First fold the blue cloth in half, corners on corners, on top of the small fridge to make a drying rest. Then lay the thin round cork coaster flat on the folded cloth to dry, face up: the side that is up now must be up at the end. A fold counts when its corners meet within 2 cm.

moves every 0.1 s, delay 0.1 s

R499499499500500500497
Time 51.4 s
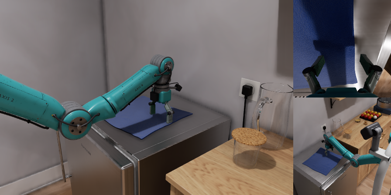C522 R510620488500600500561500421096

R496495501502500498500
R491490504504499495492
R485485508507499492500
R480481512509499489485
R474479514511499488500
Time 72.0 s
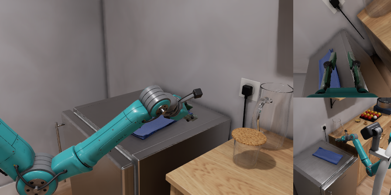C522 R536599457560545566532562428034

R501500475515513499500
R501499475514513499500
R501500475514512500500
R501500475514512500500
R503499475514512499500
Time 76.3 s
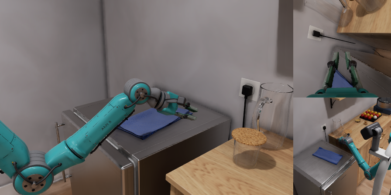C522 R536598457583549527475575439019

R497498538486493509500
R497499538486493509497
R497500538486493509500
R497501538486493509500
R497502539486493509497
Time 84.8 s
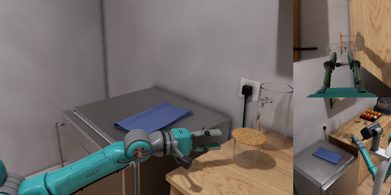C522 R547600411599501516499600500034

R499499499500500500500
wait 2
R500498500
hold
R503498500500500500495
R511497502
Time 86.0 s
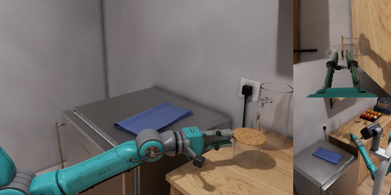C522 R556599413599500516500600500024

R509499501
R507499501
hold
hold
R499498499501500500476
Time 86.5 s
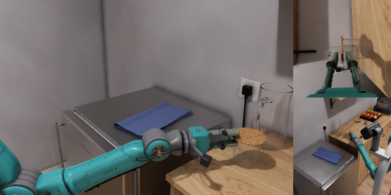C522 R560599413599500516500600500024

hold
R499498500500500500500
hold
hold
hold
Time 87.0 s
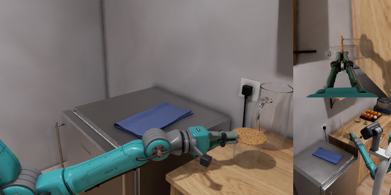C522 R560599414599500516500600500005

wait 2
R496490500
R491481502500499500500
R483484514499497501500
R476491526499496502500
R470495534499494502500
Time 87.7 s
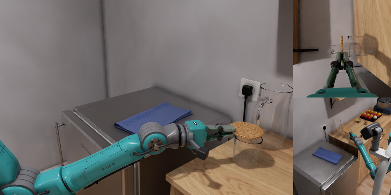C522 R557594415598500517500600500005

R467497538499493503500
R467500540499492503500
R467502540498491503500
R467504540498491504500
R466507540498490504500
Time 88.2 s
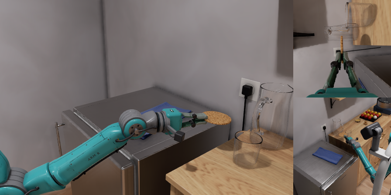C522 R539594436595507530494600497005

R466508539498489504500
R467509539498489505500
R467509540498489505500
R467509540498489504500
R467510539498489505500
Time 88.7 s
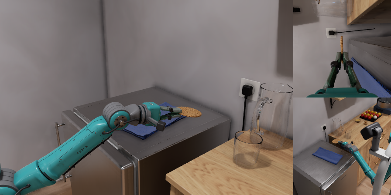C522 R521598458587516547486599491005

R467510538498489505500
R471511534499491503500
R476513528499494502500
R479515524
R482515521500498501500
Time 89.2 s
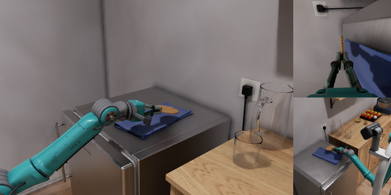C522 R505605477577524559482597485005

R484515518
R487515514
R492513508
R496510502
R499505500
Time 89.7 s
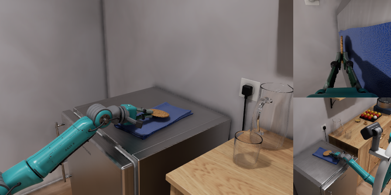C522 R497614486576524560481597485005

hold
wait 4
R500498499
hold
hold
hold
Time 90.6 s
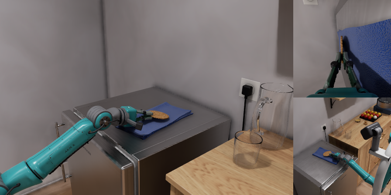C522 R497615486576524561481597485005

R500499500500500500512
hold
hold
hold
hold
hold
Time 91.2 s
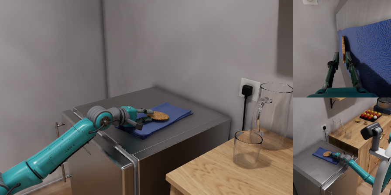C522 R497615487576524561481597485018

R495498496
R489498491
R484498487
R482497485
R481492485500500500509
R480484484
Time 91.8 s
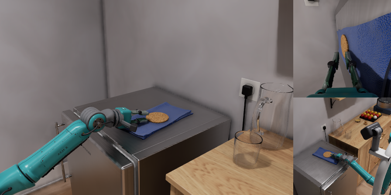C522 R491615482576524561481597485018

R479478483500500500518
R479475483
R482477486500500500521
R487482490
R492489493
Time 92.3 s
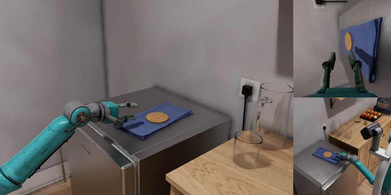C522 R481604473576525561481597484040

hold
hold
R500498500
hold
hold
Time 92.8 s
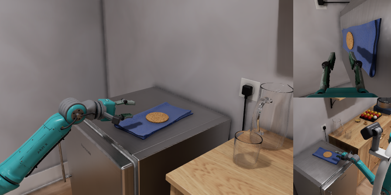C522 R479602472576525561481597484040

hold
hold
hold
hold
hold
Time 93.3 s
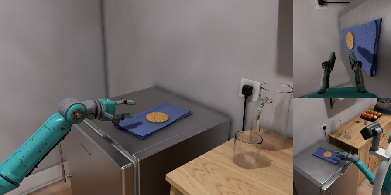C522 R479602472576525561481597484040

hold
hold
hold
hold
hold
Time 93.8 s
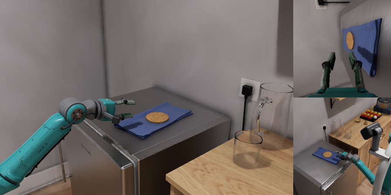C522 R479602472576525561481597484040

done
